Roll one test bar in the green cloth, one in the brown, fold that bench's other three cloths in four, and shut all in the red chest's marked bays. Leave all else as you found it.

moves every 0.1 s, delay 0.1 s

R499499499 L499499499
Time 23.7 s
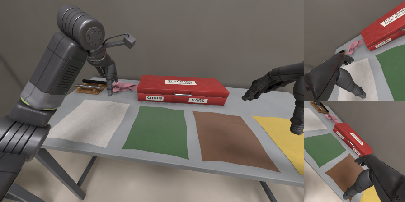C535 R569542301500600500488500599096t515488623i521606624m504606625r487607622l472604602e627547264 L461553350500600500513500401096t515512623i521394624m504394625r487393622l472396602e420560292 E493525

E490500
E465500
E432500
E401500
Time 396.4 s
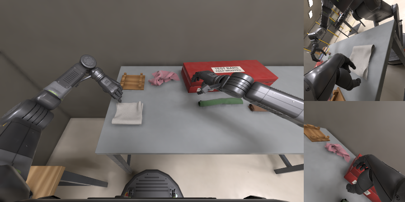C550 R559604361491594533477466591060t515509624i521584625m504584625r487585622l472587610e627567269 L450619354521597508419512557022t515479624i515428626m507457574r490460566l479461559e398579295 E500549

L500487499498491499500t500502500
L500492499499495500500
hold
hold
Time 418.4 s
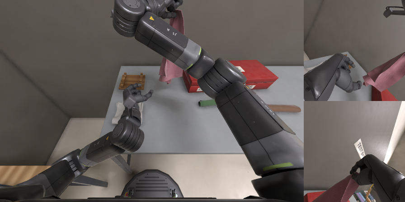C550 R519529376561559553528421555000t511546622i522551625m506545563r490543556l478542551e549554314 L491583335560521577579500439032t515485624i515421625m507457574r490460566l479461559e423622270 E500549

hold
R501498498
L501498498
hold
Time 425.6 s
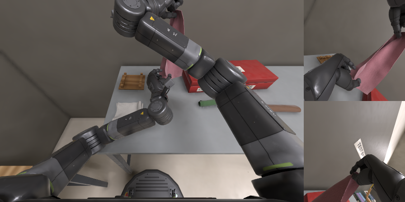C551 R519529376561559553528421555000t511546622i522551625m506545563r490543556l478542551e549554314 L514581358556517581580514442019t515477624i515430626m507457574r490460566l479461559e439611289 E500549

Lt500497500i500505500
Lt500496500i500506500
Li500506500
Lt499496500i500506500
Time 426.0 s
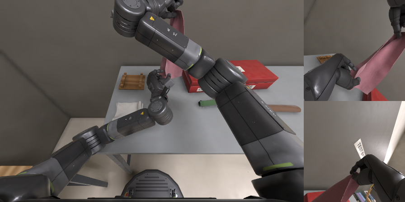C551 R519529376561559553528421555000t511546622i522551625m506545563r490543556l478542551e549554314 L514581358556517581580514442012t516473624i515437626m507457574r490460566l479461559e439611289 E500549

Lt500496500i501506500
Lt500496500i501506500
Lt500496500i501506500
Lt500496500i501506499
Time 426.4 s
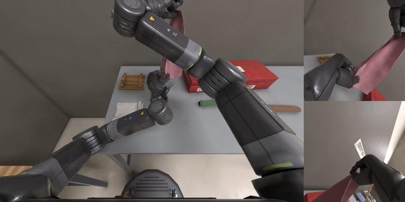C551 R519529376561559553528421555000t511546622i522551625m506545563r490543556l478542551e549554314 L514581358556517581580514442003t515468624i516444626m507457574r490460566l479461559e439611289 E500549

Lt500496500
Lt500496500i501505499
Lt499496500
Lt499495500
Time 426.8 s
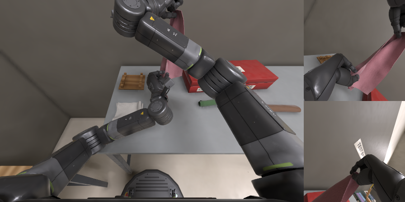C551 R519529376561559553528421555000t511546622i522551625m506545563r490543556l478542551e549554314 L514581358556517581580514442000t515465625i517449625m507457574r490460566l479461559e439611289 E500549

Lt500494500i500504499
Lt500493500
Lt500491499
Lt501490497i501507498
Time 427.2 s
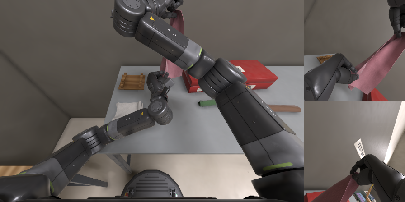C551 R519529376561559553528421555000t511546622i522551625m506545563r490543556l478542551e549554314 L514581358556517581580514442000t514462626i517448626m507457574r490460566l479461559e439611289 E500549

Lt502484494i503514495m500500497r500500497l501499498
Lt503479491i504520491
L501499498m500500497r500500497l501500497
Lm500500497r500500497l500500498
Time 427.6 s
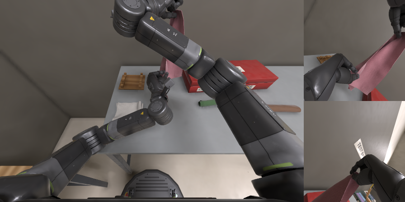C551 R519529376561559553528421555000t511546622i522551625m506545563r490543556l478542551e549554314 L514581358556517581580514442000t515462625i517450625m507457571r490460563l479461557e439611289 E500549

Lm500500497r500500497l500500498
Lm500500497r500500497l500500498
Lm500500497r500500497l500499498
Lm500500497l500499498
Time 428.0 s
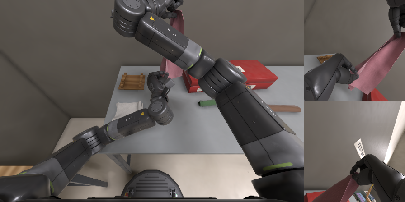C551 R519529376561559553528421555000t511546622i522551625m506545563r490543556l478542551e549554314 L514581358556517581580514442000t514462625i517449625m507457567r490460560l479461554e439611289 E500549

Lm500500497r500499497l500499498
Ll500499498
R501499499500499500500 L499498500500501501500m500499498
R502498498500497500500 L499498500499503501500r499499499l500499499
